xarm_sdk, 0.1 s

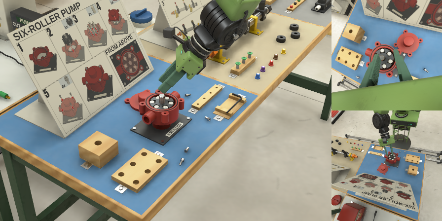R 782 54 116, 51 35 -79, 56 -83 0, 34. Camera 178 902 795, 46 -66 -59, -82 -58 1
arm.set_servo_cartesian([781.5, 53.9, 116.0, 180.0, -38.1, 34.2])
arm.set_gripper_position(282)

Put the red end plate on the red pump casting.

arm.set_servo_cartesian([817.3, 40.5, 113.9, 180.0, -38.6, 40.7])
arm.set_gripper_position(438)
